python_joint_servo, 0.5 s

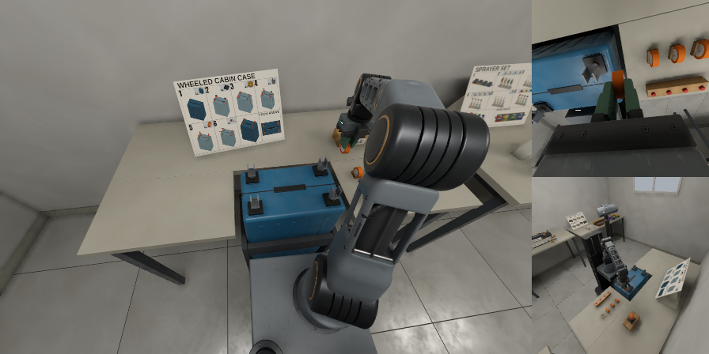R joints 22 16 94 0 69 -23, 482 -166 169, 1 0 -100, 3 -100 0, 16. Torso joints 389. Base. Head -5 52. Camera 15 160 609, 61 -6 -79, -9 -100 0
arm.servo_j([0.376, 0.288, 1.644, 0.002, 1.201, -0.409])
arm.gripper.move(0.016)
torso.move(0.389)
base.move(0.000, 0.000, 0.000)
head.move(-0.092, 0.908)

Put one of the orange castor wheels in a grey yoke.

arm.servo_j([0.219, 0.236, 1.714, 0.007, 1.184, -0.254])
arm.gripper.move(0.000)
head.move(-0.094, 0.908)
